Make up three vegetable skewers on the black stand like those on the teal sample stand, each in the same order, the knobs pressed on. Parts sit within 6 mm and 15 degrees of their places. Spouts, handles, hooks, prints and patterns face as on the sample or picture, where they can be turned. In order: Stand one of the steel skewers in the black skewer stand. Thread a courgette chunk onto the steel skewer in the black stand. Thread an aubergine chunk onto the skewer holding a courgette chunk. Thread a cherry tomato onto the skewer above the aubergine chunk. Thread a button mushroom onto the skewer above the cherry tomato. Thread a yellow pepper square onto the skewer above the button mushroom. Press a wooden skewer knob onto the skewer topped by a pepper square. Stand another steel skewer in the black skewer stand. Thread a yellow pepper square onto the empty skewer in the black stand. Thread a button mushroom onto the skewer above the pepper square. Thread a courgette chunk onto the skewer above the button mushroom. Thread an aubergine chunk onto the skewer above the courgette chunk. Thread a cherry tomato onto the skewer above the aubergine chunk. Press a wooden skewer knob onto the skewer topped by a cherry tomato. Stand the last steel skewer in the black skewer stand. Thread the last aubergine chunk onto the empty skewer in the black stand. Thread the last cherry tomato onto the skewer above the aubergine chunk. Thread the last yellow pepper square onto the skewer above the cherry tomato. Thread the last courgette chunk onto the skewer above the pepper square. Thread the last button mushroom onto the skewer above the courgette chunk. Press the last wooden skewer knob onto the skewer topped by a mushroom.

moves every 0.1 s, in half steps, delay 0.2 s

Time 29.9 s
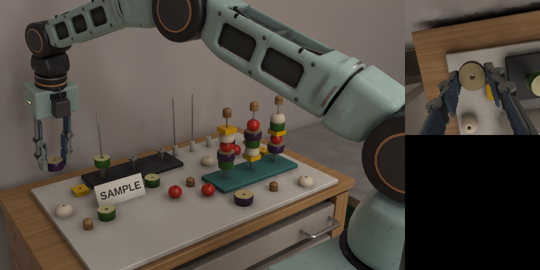C522 R417603480488598513574500567039e496516421

R531406515498504499500
R538414518500506500500
R550422525500506500500
R562432529501508498500
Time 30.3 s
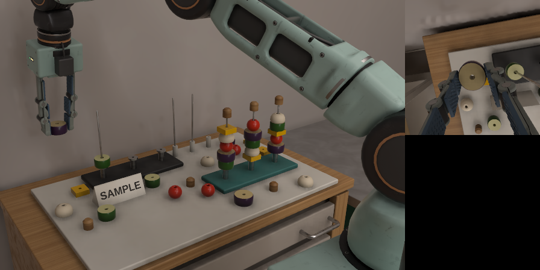C522 R422582482488599513575500566039e500508421

R563446530498508499500
R558458527500508500500
R543476521
R529490514501504498500
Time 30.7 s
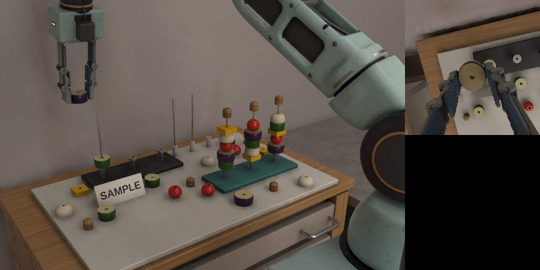C522 R434567488489598513579501561039e508499421

R512500507
hold
hold
R500500500
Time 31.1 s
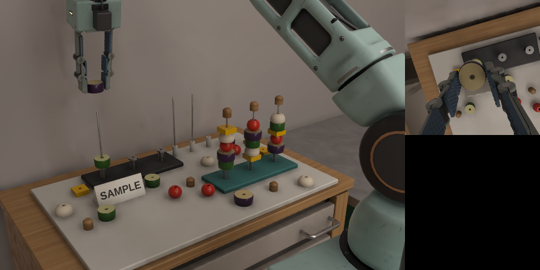C522 R440564491490598514581500559039e512495421

R500502500
R502512496
R502524492
R503530490
R502530492
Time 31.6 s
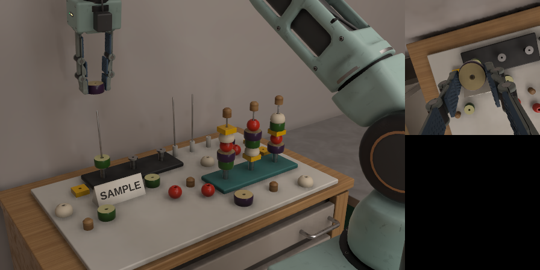C522 R441565491490599514581500559039e512495421

R502528496
R501524498
R500520500
R500514500
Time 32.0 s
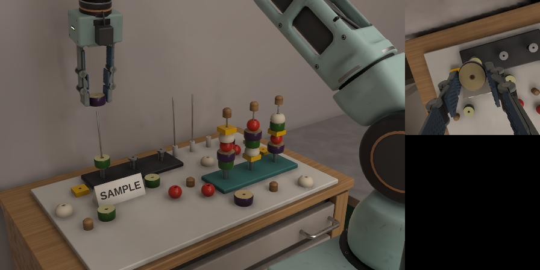C522 R441571489490598514581500559039e513493420

R500514500
R500514500500500500514
R500510500
R500506500
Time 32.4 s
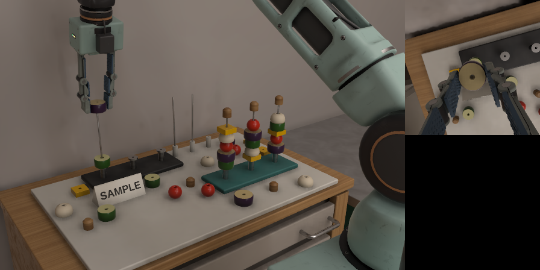C522 R441575489490598514581500559039e512494420

hold
R500496500498500499500
R499484502493500496500
R498474504489500491500
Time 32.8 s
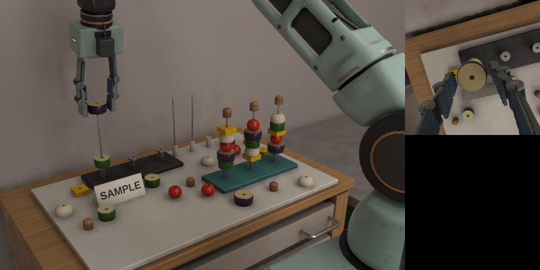C522 R441577489490599514581500559053e512494420

R498468504487500491500
R499472502489500491500
R500482500494500494500
hold
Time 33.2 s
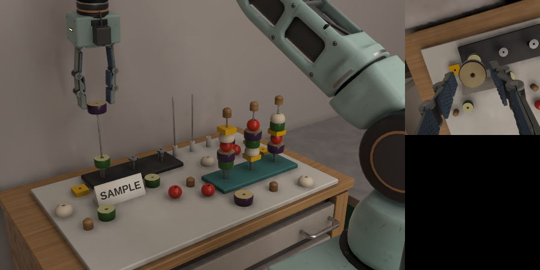C522 R441571490495600507581500559053e509501425

hold
R500502500500500500466
hold
R500500500
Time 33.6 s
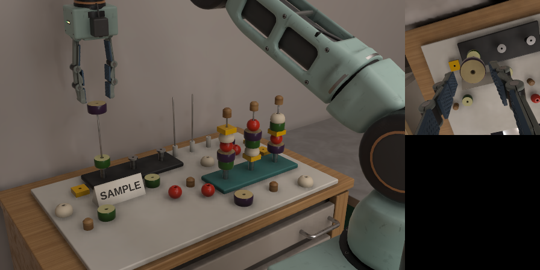C522 R441569490497600504581500559053e507506427

hold
hold
hold
R500502500
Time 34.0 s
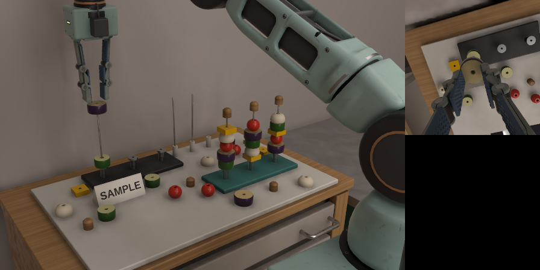C522 R441569490497600504581500559021e507506427

R500512500
R500526500
R501542498
R501554498
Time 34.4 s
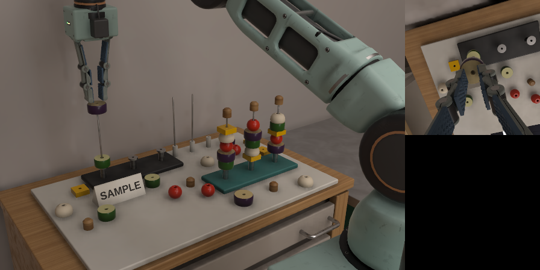C522 R441570490497600504581500559019e507506426

R503568499
R501574498498500499500
R501572498
R501572498
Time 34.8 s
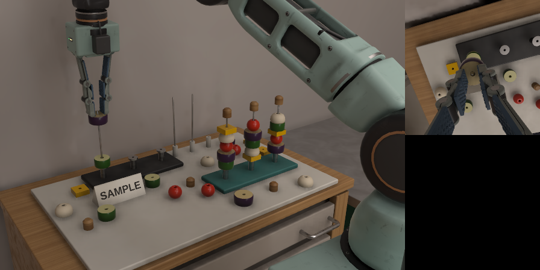C522 R441579489497600505581500559019e507505426

R501574498
R502572496
R501558498
R503542499
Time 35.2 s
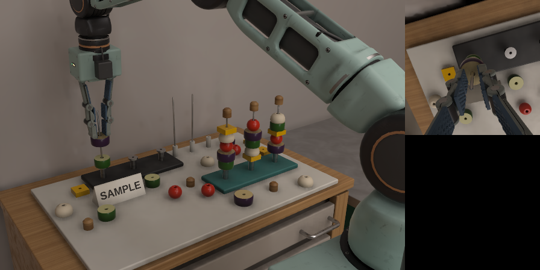C522 R441592489497600504581500559019e506507427

R503526499
hold
R500512500
hold
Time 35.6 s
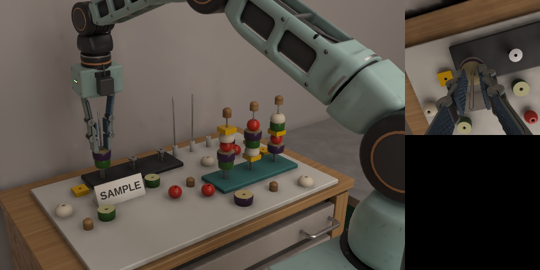C522 R442599489497600504581500559019e506508427

R500510500498500499524
R502498496
R505484487500500500500
R517478461504500502500
R533482436
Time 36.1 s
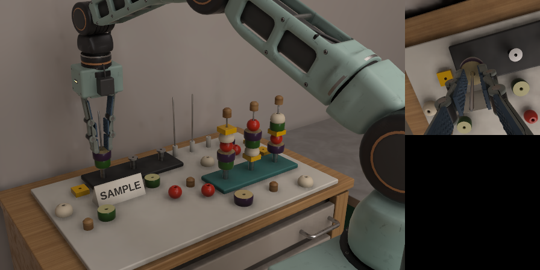C522 R442599488497600504581500559026e506508427

R549500424505500503500
R562516425505500503500
R578528438505500503500
R590536453503500504500
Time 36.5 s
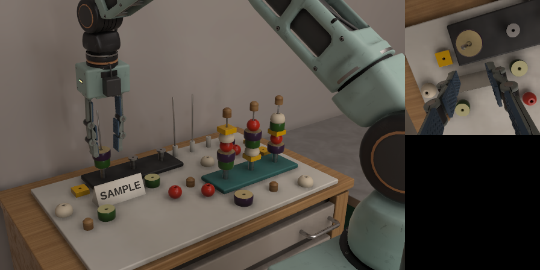C522 R448597477495600507581500559043e512492418

R594538474503500504500
R595538493504500502500
R589536508504500502500
R578532516502500501500
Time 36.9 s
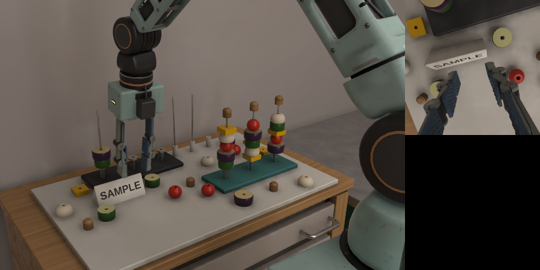C522 R466603467491599511581501559043e523480411

R558522516502500501500
R536514513
R517506507
hold
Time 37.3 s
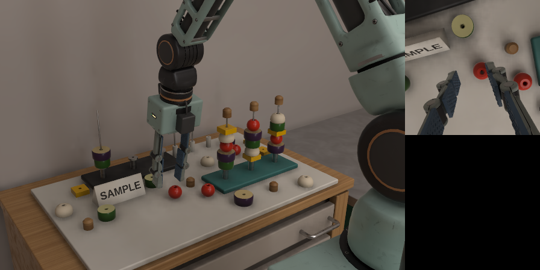C522 R483610469489599513581501559043e530478413

hold
R500500500
R500502500
R500506500
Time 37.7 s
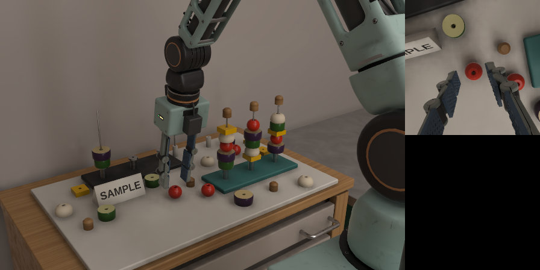C522 R485611470489599513581501559043e531478414

R500510500
R500512500
R500512500
R500512500
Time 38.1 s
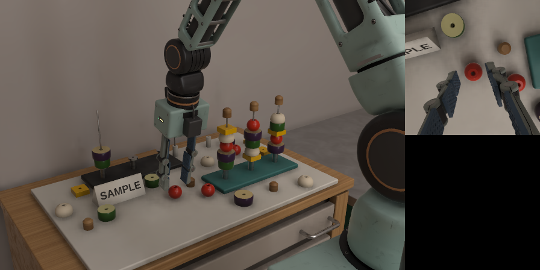C522 R485612470490599513581500559043e530478414

R501510498
R501510498
R500512500
R499512502
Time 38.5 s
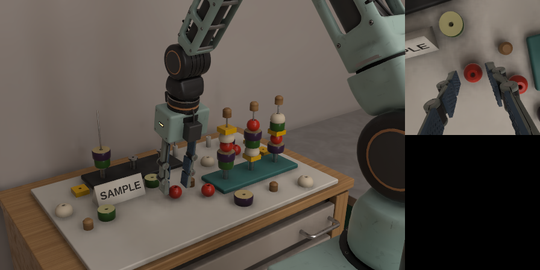C522 R485614470490599513581500559043e529479415

R499512502
R500510500
R501510498
R501508498
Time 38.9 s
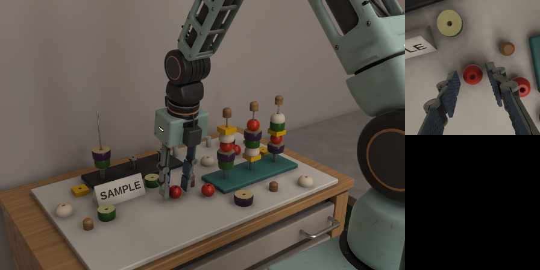C522 R485617470490599513581500559043e528480417

hold
hold
R500500500500500500489
hold
hold
